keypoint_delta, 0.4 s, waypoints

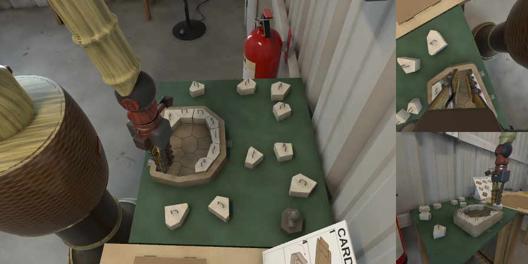R -162 685 422, 0 100 1, -90 0 44, 18. Base. Camera 780, -7 80 60, 100 9 0

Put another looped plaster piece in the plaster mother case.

R526504400479500480519500517 B500500500
